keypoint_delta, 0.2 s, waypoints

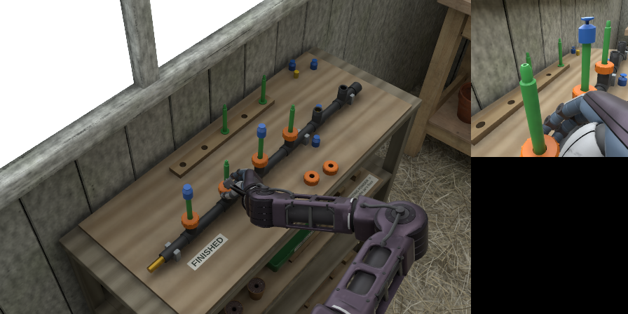R -10 987 802, -63 71 32, 45 0 89, 31, tips 11 17 104, 21 61 106, 4 60 106, -9 36 47, -18 35 43. Base. Camera 1960, 0 74 67, 100 -1 0

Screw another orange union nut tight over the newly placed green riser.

R498500501503500506500500497t499499500i499501500m500501500r500500500l500500500 B500500500
